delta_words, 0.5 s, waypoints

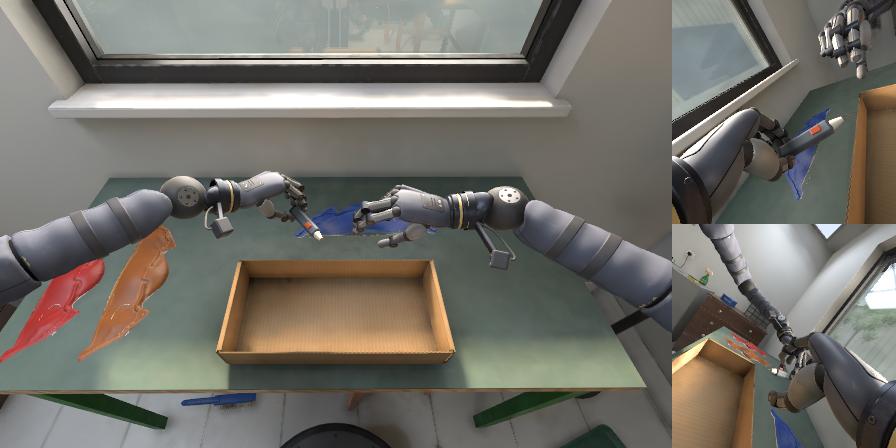R 66 437 340, -69 72 4, -72 -69 5, 52, tips 15 13 124, 24 80 125, 6 80 125, -10 40 66, -21 39 59. L -87 485 441, 47 87 15, -69 47 -56, 16, tips 15 -31 124, 21 -62 126, 4 -63 126, -12 -56 122, -28 -58 109. Base. Head 0 50. Camera 1420, 0 77 64, 100 0 0

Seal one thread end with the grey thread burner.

R left 34 down 5 near 5 ccw 4 tipleft 1 open 1t500500500i500500500m500499500r500500500l500500501 L right 70 up 15 near 47 tipaway 11 cw 27 tipright 11 close 15t502476491i499517494m501510496r500500500l500500500 B500500500
